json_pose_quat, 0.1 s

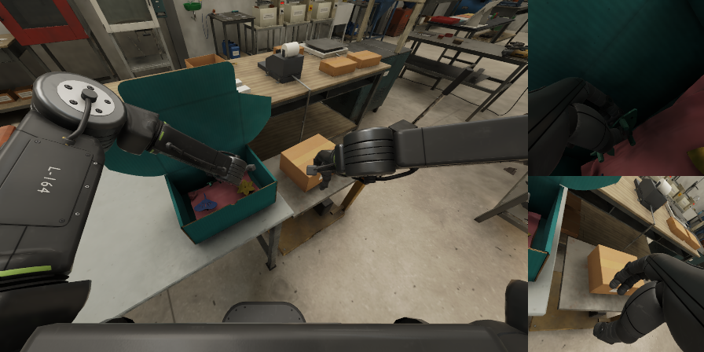R 430 -151 212, 0 0 -100, 100 0 0, 45, tips 13 10 104, 20 68 105, 5 68 105, -8 34 56, -18 33 50. L 552 168 68, 12 20 -97, -79 -58 -21, 0, tips 14 -34 103, 20 -44 105, 7 -43 104, -9 -36 47, -18 -35 43. Base. Head 0 50. Camera 131 -1 577, 64 0 -77, 0 -100 0
{"right": {"position": [0.430, -0.151, 0.212], "rotation": [0.001, 0.709, 0.706, -0.003], "gripper": 0.045, "thumb": [0.013, 0.010, 0.104], "index": [0.020, 0.068, 0.105], "middle": [0.005, 0.068, 0.105], "ring": [-0.008, 0.034, 0.056], "little": [-0.018, 0.033, 0.050]}, "left": {"position": [0.552, 0.168, 0.068], "rotation": [0.115, -0.889, 0.443, -0.008], "gripper": 0.000, "thumb": [0.014, -0.034, 0.103], "index": [0.020, -0.044, 0.105], "middle": [0.007, -0.043, 0.104], "ring": [-0.009, -0.036, 0.047], "little": [-0.018, -0.035, 0.043]}, "base": [0.000, 0.000, 0.000], "head": [0.001, 0.871]}

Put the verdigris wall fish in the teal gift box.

{"right": {"position": [0.430, -0.150, 0.212], "middle": [0.005, 0.069, 0.105], "ring": [-0.009, 0.034, 0.055]}, "left": {"position": [0.552, 0.167, 0.056], "rotation": [0.115, -0.889, 0.443, -0.009], "gripper": 0.001, "thumb": [0.015, -0.051, 0.096], "index": [0.018, -0.035, 0.101], "middle": [0.005, -0.033, 0.099], "ring": [-0.009, -0.035, 0.047]}, "head": [0.003, 0.872]}
